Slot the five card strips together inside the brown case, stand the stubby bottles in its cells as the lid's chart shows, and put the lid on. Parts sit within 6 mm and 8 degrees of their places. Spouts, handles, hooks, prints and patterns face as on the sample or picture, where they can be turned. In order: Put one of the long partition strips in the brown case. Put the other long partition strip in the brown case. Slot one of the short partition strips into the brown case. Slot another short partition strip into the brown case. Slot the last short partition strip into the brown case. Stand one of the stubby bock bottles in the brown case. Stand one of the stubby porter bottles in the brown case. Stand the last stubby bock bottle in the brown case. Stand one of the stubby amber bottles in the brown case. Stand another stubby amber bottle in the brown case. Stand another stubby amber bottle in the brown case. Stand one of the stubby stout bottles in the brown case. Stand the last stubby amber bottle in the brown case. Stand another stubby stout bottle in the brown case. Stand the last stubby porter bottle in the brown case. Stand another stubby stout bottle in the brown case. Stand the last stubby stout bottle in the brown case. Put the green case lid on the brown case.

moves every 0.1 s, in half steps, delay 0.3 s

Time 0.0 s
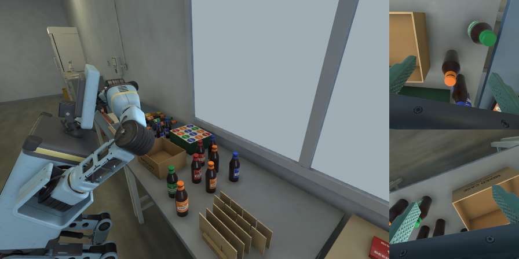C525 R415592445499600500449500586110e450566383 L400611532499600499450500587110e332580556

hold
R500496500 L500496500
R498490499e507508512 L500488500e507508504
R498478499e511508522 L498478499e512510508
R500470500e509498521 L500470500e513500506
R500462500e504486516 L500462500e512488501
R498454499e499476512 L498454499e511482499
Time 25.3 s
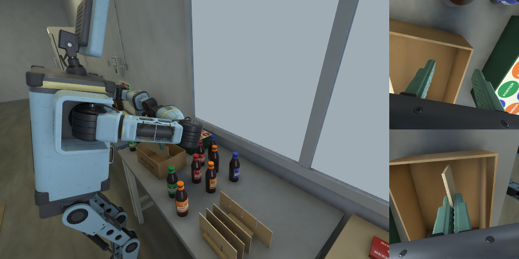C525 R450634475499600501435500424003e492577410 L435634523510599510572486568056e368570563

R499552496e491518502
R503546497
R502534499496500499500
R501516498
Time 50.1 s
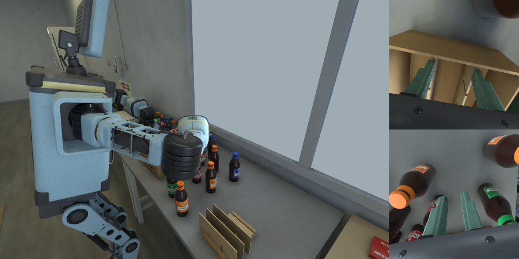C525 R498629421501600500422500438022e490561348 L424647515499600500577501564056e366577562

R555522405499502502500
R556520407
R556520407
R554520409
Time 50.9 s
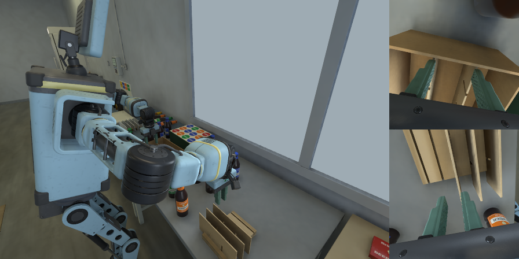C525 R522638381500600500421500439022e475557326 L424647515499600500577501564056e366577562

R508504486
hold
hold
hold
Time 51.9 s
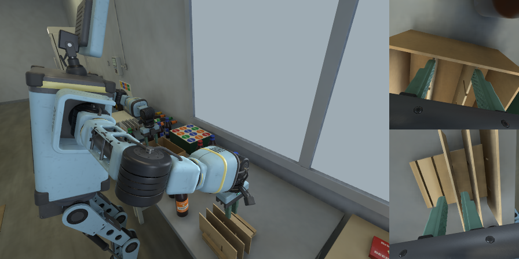C525 R528640370500600500420500440022e473557325 L424647515499600500577501564056e366577562

R502544501
R500526500
hold
R500502500
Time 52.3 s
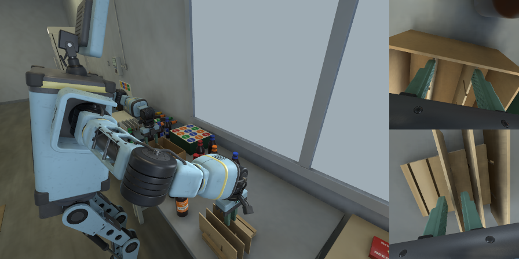C525 R528650370500600500420500440022e475559327 L424647515499600500577501564056e366577562

R500500500500500500495
hold
R500500500500500500495
R502500501500500500495
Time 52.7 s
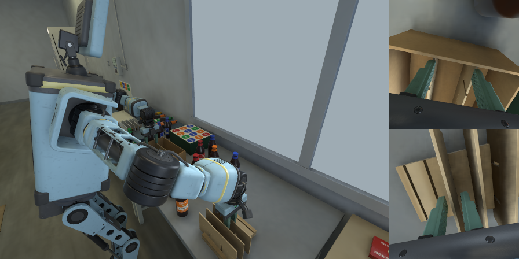C525 R528654370500600500420500440022e476560328 L424647515499600500577501564056e366577562

hold
R500500500500500500497
R500500500
R500500500498500499497
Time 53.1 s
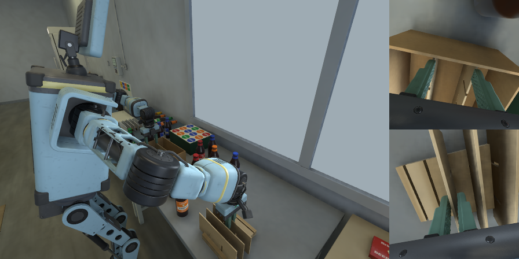C525 R528654370500600500420500440012e476560328 L424647515499600500577501564056e366577562

hold
R500502500500500500500
hold
R500502500500500500497
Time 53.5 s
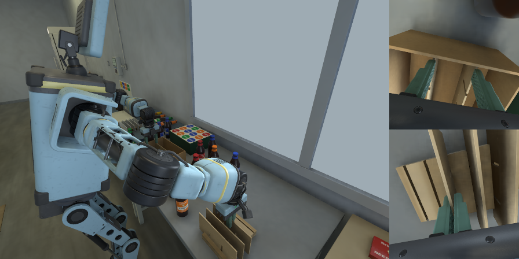C525 R528654370500600500420500440003e476560328 L424647515499600500577501564056e366577562

hold
hold
R502488501500500500505
R502470501
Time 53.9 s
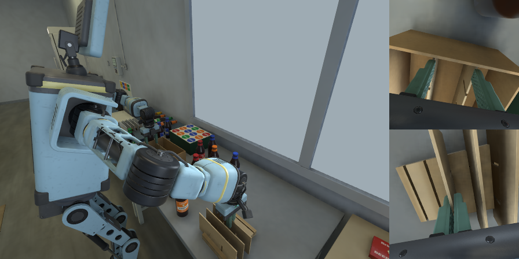C525 R528654370500600500420500440003e476560328 L424647515499600500577501564056e366577562

R501442502
R499420502
R500402500
R499394502499502502500
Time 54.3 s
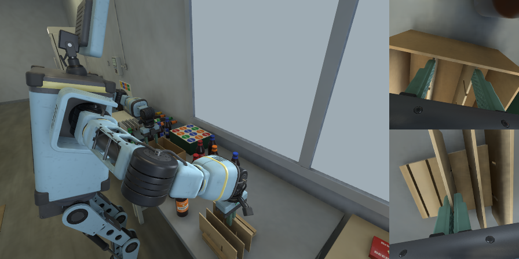C525 R528649370500600500420500440003e475559327 L424647515499600500577501564056e366577562

R494394513499510502500
R484402527500516500500
R467426551500520500500
R453452572500522500500
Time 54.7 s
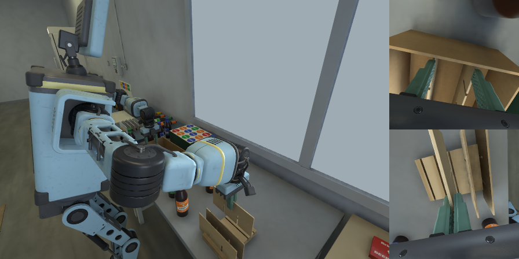C525 R528628370500600500419500441003e471555323 L424647515499600500577501564056e366577562

R445474587500524500500
R441486594502526501500
R439492593502528501500
R438492591500528500500
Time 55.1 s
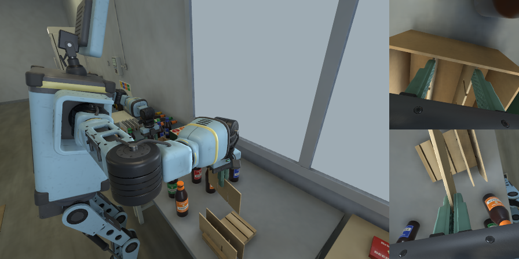C525 R520613382501600500411501454003e470553322 L424647515499600500577501564056e366577562

R439492593499528502500e545510549
R439492593501530502500
R439492593502530501500
R438494591502530501500
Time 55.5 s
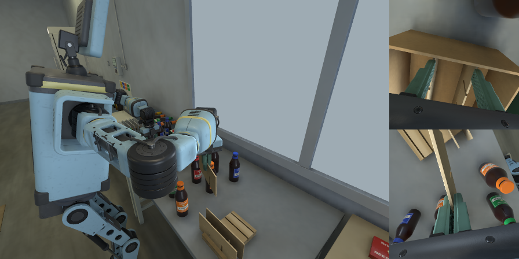C525 R506611402501600499404501473003e477556329 L424647515499600500577501564056e366577562

R439492593502530501500
R439492593502532501500e546508591
R439492593500532500500
R440490591500530500500
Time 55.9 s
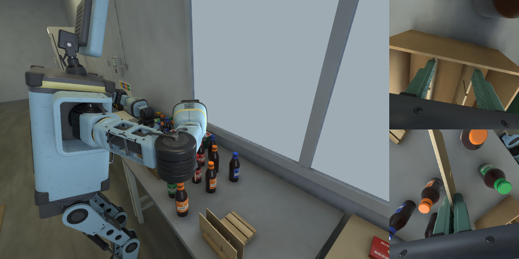C525 R493609422500600500400500495003e487559343 L424647515499600500577501564056e366577562

R440490591502530501500
R440492591502530501500
R439492593502530501500e511500613
R439492593502528501500e502496615
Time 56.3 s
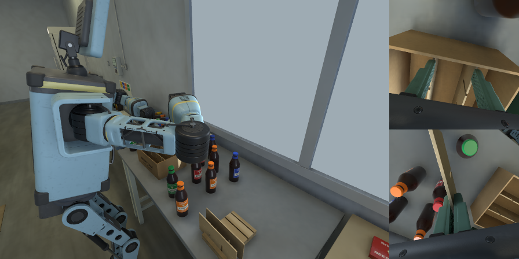C525 R479607441500600499402501517003e496561364 L424647515499600500577501564056e366577562

R440498591502528501500e494500612
R441510590500528500500
R443528586502526501500
R448546577502522501500
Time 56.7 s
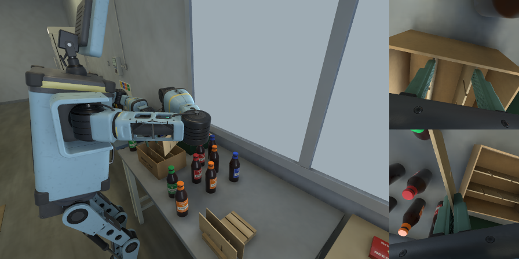C525 R466605461500600500408500538003e499561389 L424647515499600500577501564056e366577562

R462566556502520501500
R478574535502518501500
R491562516502512501500
R497540505500506500500
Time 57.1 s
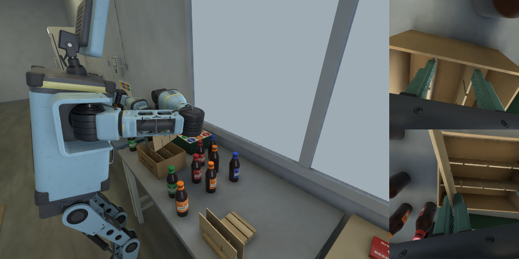C525 R454613479500600500416501554003e494565411 L424647515499600500577501564056e366577562

R500520500500504500500
hold
hold
hold
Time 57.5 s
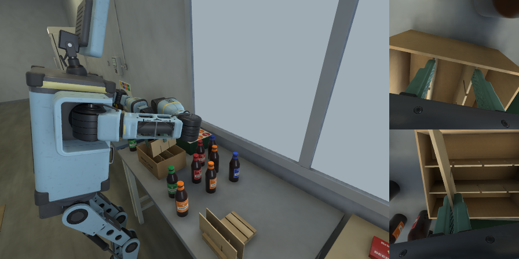C525 R452624482500600500421500561003e491572416 L424647515499600500577501564056e366577562

R499510498
R499518498500498500500
R499522498
R500520500499502502500e501504498
R500514500499510502500
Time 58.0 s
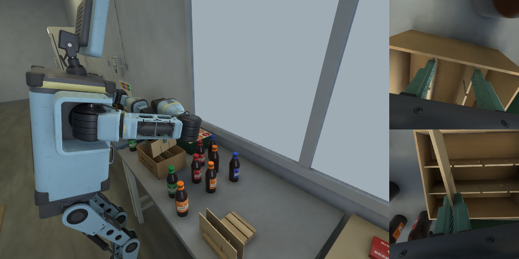C525 R452625482500600500421500562003e491573415 L424647515499600500577501564056e366577562

R502508501500518500500
R502508501500522500500
R500508500500522500500
R500506500500518500500
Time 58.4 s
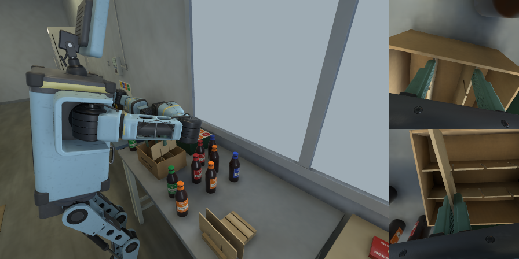C525 R451629481499600500423500564003e491575415 L424647515499600500577501564056e366577562

R498504501500512500500
hold
hold
R500500500
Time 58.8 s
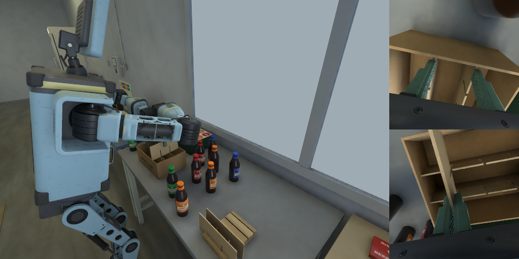C525 R452631481500600500433500574003e491576415 L424647515499600500577501564056e366577562

hold
R500502500
R502506501
R502512499
R502516499
R502520501
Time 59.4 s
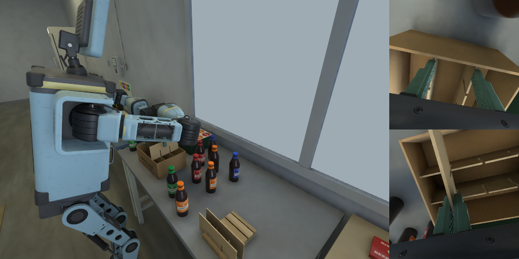C525 R452631481500600500435500576003e490577415 L424647515499600500577501564056e366577562

R500532500
R500546500
R498556499
R499558498
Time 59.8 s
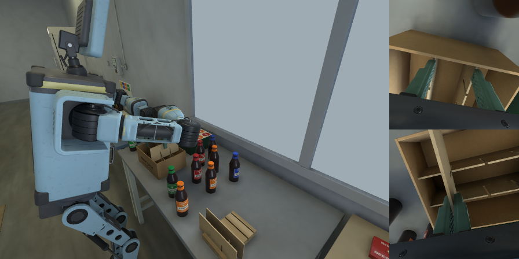C525 R452634481500600500435500576003e490578414 L424647515499600500577501564056e366577562

R499558498
R500554500e492518498
R500548500
R500536500
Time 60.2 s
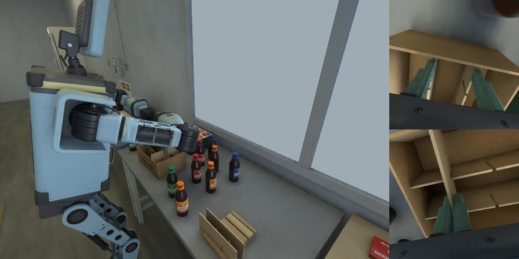C525 R452645481500600500435500576003e488583413 L424647515499600500577501564056e366577562

R500526500
R500520500
hold
hold
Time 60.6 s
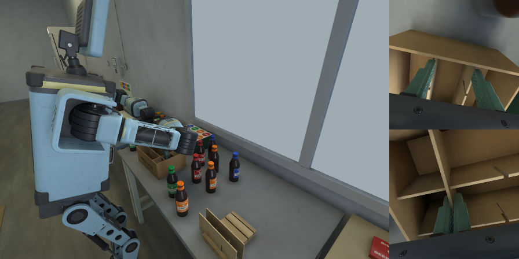C525 R452654481500600500435500576003e487587413 L424648515499600500577501564056e366577562

R500500500500500500500
hold
hold
hold
R501500502500500500519
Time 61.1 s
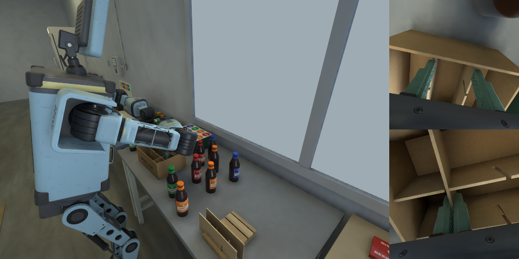C525 R452655481500600500435500576003e486588413 L424648515499600500577501564056e366577562

hold
hold
hold
R500500500
R500494500 L498498501
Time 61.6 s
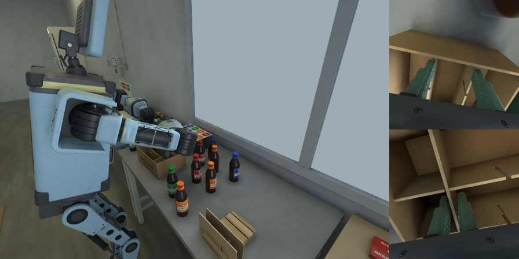C525 R452655482500600500435500576020e486588413 L424648515499600500577501564056e366577562

R499484498 L498482501
R501458498 L499452502500496500500
R501432498 L501424504502492501491
R501412496500494500500 L503414526501486502500
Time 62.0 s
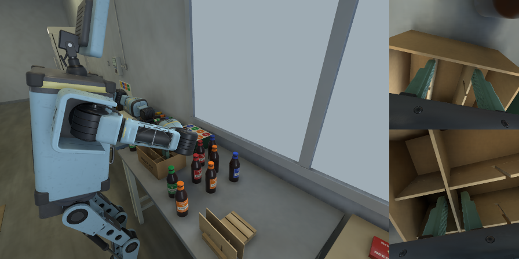C525 R452654482500600500435500576022e486588413 L423647515498600500577501564056e366577562

R505404489500488500500e520446495 L506418553501476502500
R519410470500482500500 L510438579503470503500
R531424446500476500500 L513460599503466505500
R543448427498472501500 L515474606503466505500
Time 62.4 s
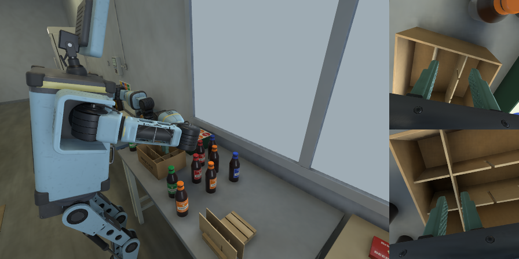C525 R452638481500600500433500574022e489582413 L424631519498600501571501570047e365570564

R550466416498472499500 L514476608505464505500
R553484411498470499500 L514476608503464505500e490478506
R554492409498468499500 L514476608503466505500e497478503
R554500409498468499500 L514478601503470503500e504482501
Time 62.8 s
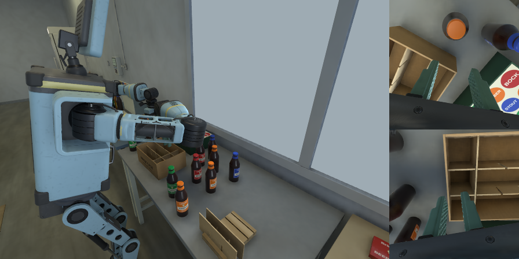C525 R460623468500600500420500561022e495571402 L427622540495600502551501586047e359564566

R554506409500466500500 L513478590503474503500
R552512406498464501500 L510484569501482502500
R554514407498464499500 L507490543502490501500
R554516409498464499500 L502496521502496501500
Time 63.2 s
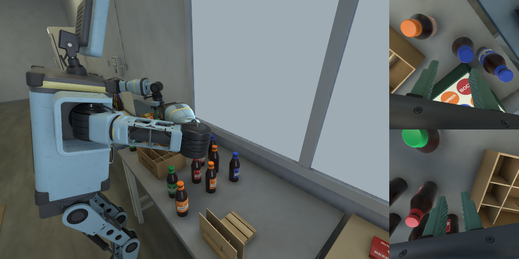C525 R471622449500600500408500540022e498567379 L430617562491600502529501596047e358559567

R551518410498464499500
R551520410498464499500
R552522408500464500500 L500502500
R554522409500464500500
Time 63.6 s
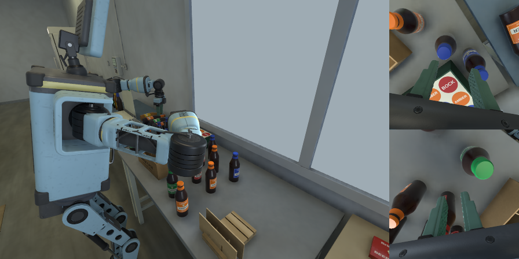C525 R483625429500600500401500514022e492565355 L431615571490599502522500598047e360558567

R553522411498464499500
R551520410498464499500
R551520410498466499500
R552522408500468500500
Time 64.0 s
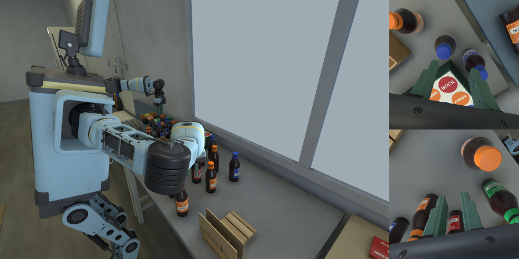C525 R495629409500600500401500488022e483561336 L431615571490599502522500598047e360558567

R552522408499468502500
R553520411498468499500
R553520411498470499500
R548520416500474500500
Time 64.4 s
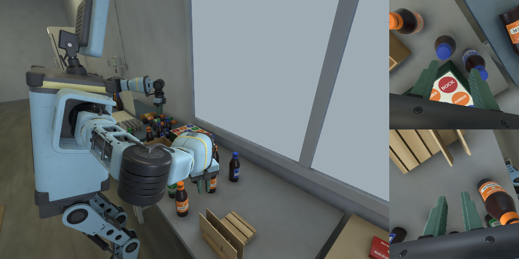C525 R506634390500600500407500464022e473557325 L431615571490599502522500598047e360558567

R543518425500478500500
R532514444498484499500
R520508464498490499500
R511504482
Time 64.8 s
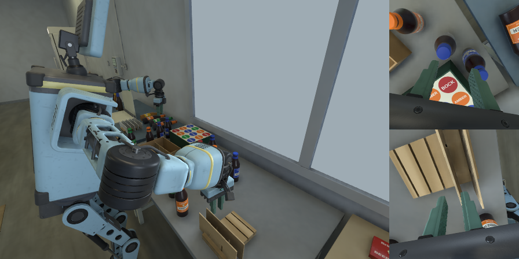C525 R517638371500600501416500446022e468554320 L431615571490599502522500598047e360558567

hold
hold
R498512499
R498528499500498500500
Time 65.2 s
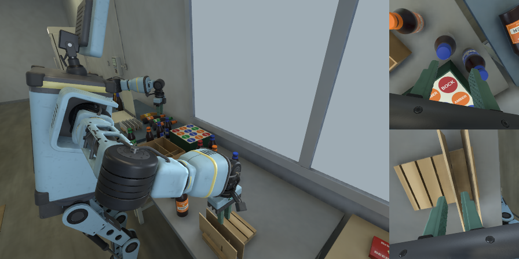C525 R521640364500600500420500440022e467553319 L431615571490599502522500598047e360558567

R500546500
R500556500
R499550502
R500536500
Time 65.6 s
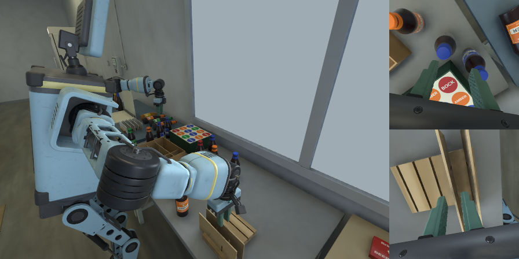C525 R521644364500600500420500440022e468554320 L431615571490599502522500598047e360558567

R500518500
hold
hold
R500500500500500500495
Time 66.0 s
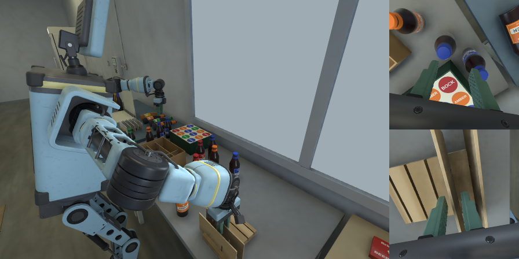C525 R521653364500600500420500440022e471557323 L431615571490599502522500598047e360558567

R500500500
hold
R500500500500500500495
hold
R500500500500500500497
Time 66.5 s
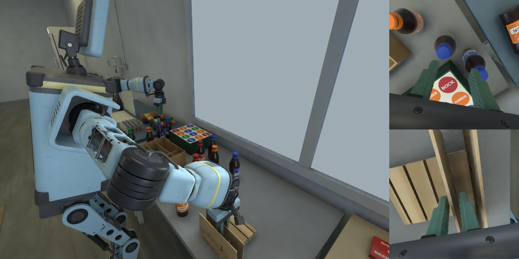C525 R521654364500600500420500440017e471557323 L431615571490599502522500598047e360558567

hold
R500500500500500500497
hold
hold
